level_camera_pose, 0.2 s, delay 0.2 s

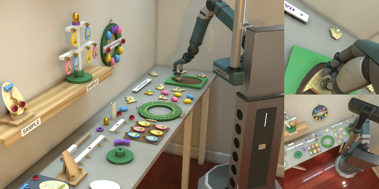R 254 992 2721, 0 100 0, -65 0 76, 5, tips 15 37 125, 24 56 125, 7 56 126. Base. Camera 1046, 0 39 92, 100 -1 0
R564748930500600500435500576005t500500500i500500500m500500500 B500500500

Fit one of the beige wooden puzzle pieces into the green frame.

R561748931500600504431498572000t499504498i499499500m500497498
